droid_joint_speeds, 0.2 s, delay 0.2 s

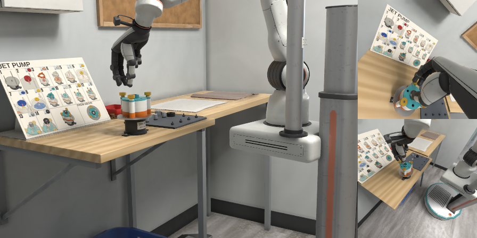R joints -61 9 100 -62 73 65, 443 434 1042, 3 -1 -100, 99 -13 3, 26, tips 21 43 176, 34 90 178, 9 90 178, -14 57 94, -30 55 84. Torso joints 462. Base. Camera -778 1357 1174, 71 -68 -18, -70 -72 -2

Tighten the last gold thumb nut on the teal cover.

[0.22, -0.32, 0.37, 0.86, -1.01, -1.18, 0.81, 0.000, 0.000, 0.000, 0.000, 0.000, 0.000, 0.000, 0.000, 0.000, 0.000, 0.000, 0.000, 0.000, 0.000, 0.000, 0.000, 0.000, 0.000, 0.00]
